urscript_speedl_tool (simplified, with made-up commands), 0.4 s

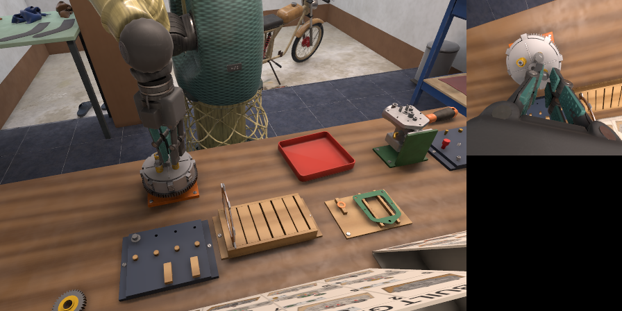R -152 407 499, 1 100 1, 95 0 -31, 15. Base. Camera 529, -3 65 76, 100 4 0

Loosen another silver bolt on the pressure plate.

speedl(in_tool([0.000, 0.000, 0.000, 0.01, 0.00, 2.11]), a=5)
rq_move(221)
set_base([0.000, 0.000, 0.000])
